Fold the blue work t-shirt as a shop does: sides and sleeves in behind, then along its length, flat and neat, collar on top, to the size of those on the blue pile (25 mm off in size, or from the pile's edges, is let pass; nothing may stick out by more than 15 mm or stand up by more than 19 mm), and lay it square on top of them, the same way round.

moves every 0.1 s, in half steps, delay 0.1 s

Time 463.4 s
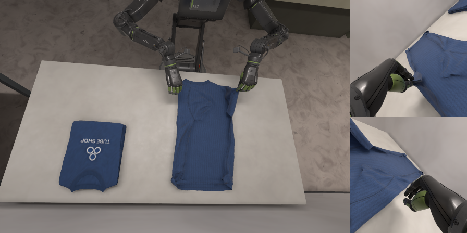C571 R515704353507598481534480408004t515537624i521556625m504556625r488557621l472559609e445673434 L602691352496598479517522596000t513459624i522447626m504454625r487453621l473451609e664676430

R429490509 L443498499
R433492510500502500500 L443500499503500499500
R437492510 L445502500
R440492507500502500500 L444504502502500501500
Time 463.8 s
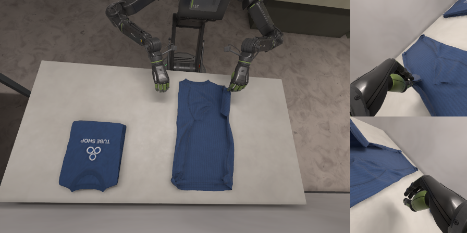C571 R500702355507598480532479408004t515537624i521556625m504556625r488557621l472558609e437670443 L589691352497598481517520596000t513459624i522447626m504454625r487453621l473451609e655677423

R447492507 L449506501502500501500
R451494508500502500500 L453508500
R457496508 L455510501
R461496508499502502500 L457510502502500501500
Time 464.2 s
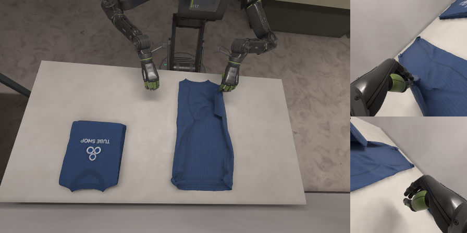C571 R488701356507598480531479407004t515537624i521556625m504556625r488557621l472559609e433667450 L578693352497598482517519597000t513459624i522447626m504454625r487453621l473451609e646679419

R466494505 L463510504e471498486
R473496505500502500500 L470510502
R486498504 L483504500
R497498503 L495500502500500500500
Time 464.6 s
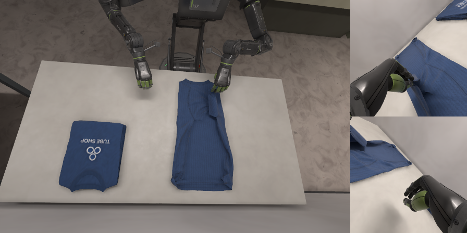C571 R481701357506598480530479407004t515537624i521556625m504556625r488557621l472558609e431665453 L570696352497598483517518597000t513459624i522447626m504454625r487453621l473451609e641679416

hold
hold
hold
hold
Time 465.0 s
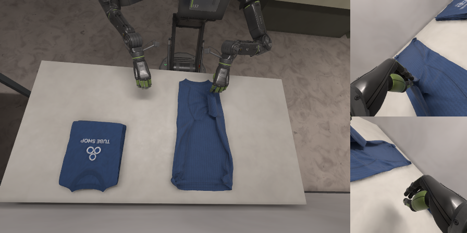C571 R481701357506598480530479407004t515537624i521556625m504556625r488557621l472559609e431665454 L569696352497598483517518597000t513459624i522447626m504454625r487453621l473451609e641679416

R503498503 L503498503
R506498502 L506498502
L506498502
R503496503
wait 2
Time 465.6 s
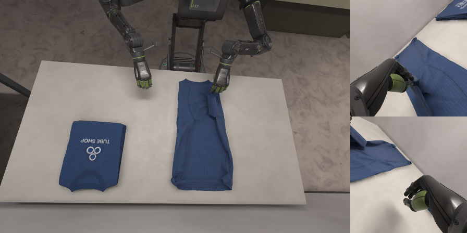C571 R481701357506598480530479407004t515537624i521556625m504556625r488557621l472559609e431665453 L570696352497598483517518597000t513459624i522447626m504454625r487453621l473451609e642679417

hold
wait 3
L486504504
L471512503
L461520501
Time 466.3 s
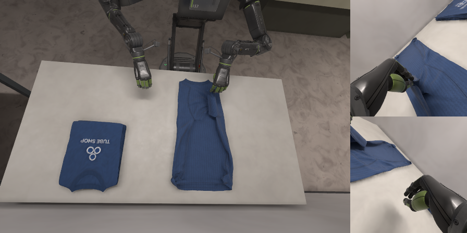C571 R481701357506598480530479407004t515537624i521556625m504556625r488557621l472559609e431665453 L568697352497598483517518597000t513459624i522447626m504454625r487453621l473451609e639680416

L457522502
L458526504
L463530502
L468532501
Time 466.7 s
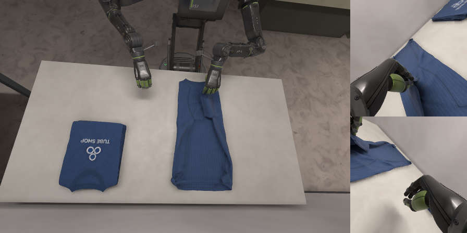C571 R481701357506598480530479407004t515537624i521556625m504556625r488557621l472559609e431665453 L558702352497598483517517597000t513459624i522447626m504454625r487453621l473451609e632683415

L471532503
L478528503
L486524504
L493514502
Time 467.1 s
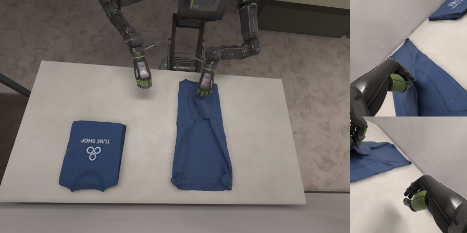C571 R481701357506598480530479407004t515537624i521556625m504556625r488557621l472559609e431665453 L552709352497598483517518597000t513459624i522447626m504454625r487453621l473451609e627686415

hold
hold
hold
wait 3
L500496511500502500500
